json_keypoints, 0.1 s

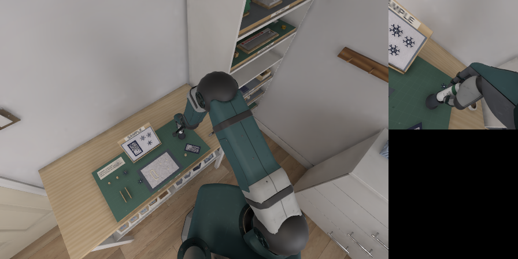R 469 395 134, 0 0 -100, 74 67 0, 17, tips 15 28 124, 21 61 125, 4 59 125. Base. Camera 4 190 971, 49 13 -86, 25 -97 0
{"arm": {"points": [469.0, 394.2, 253.9, 455.6, 382.0, 133.8, 483.0, 407.0, 133.9], "thumb": [15.0, 27.8, 124.1], "index": [20.9, 61.4, 125.4], "middle": [3.8, 58.5, 124.6]}, "base": [0.0, 0.0, 0.000]}

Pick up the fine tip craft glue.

{"arm": {"points": [467.8, 394.0, 250.0, 451.8, 379.5, 130.0, 483.7, 408.7, 130.0], "thumb": [15.0, 23.8, 124.1], "index": [20.9, 65.4, 125.4], "middle": [3.8, 62.5, 124.6]}}
